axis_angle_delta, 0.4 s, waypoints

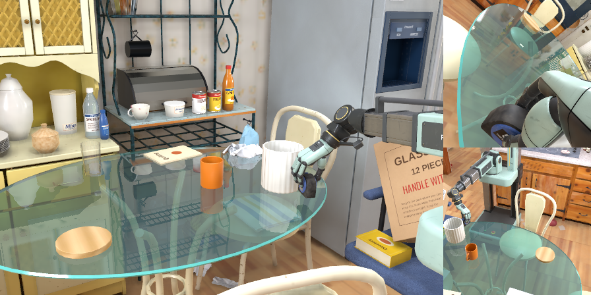R 637 21 69, 17 -3 -98, 23 97 1, 27, tips 16 26 124, 21 68 125, 4 67 126, -12 65 122. Camera -319 911 592, 82 -49 -31, -51 -86 1

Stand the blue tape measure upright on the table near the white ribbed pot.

position: 0.2 -1.0 -2.6; rotation: -0.65 0.29 -0.70 0.8; gripper: 1.2; thumb: -0.1 2.2 -0.7; index: -0.1 -1.2 -0.3; middle: 0.0 -0.7 -0.2; ring: 0.0 -0.3 -0.1
